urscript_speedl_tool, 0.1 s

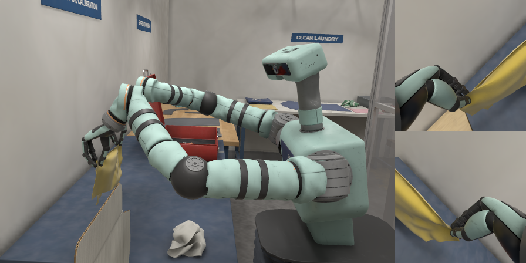R -255 311 1137, 0 100 0, -100 0 3, 0, tips 11 30 105, 18 38 104, 3 39 105. L -263 311 923, 0 100 0, 100 0 -3, 0, tips 13 -30 104, 18 -41 105, 4 -40 106. Base. Camera 528, 1 23 97, 100 -4 0

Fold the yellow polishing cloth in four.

speedl(in_tool([0.000, 0.000, 0.000, 0.00, 0.00, 0.00]), a=5) # right
rq_move(255) # right
set_thumb([0.000, 0.000, 0.000]) # right
set_index([0.000, 0.000, 0.000]) # right
set_middle([0.000, 0.000, 0.000]) # right
speedl(in_tool([0.000, 0.000, 0.000, 0.00, 0.00, 0.00]), a=5) # left
rq_move(255) # left
set_thumb([0.000, 0.000, 0.000]) # left
set_index([0.000, 0.000, 0.000]) # left
set_middle([0.000, 0.000, 0.000]) # left
set_base([0.000, 0.000, 0.00])
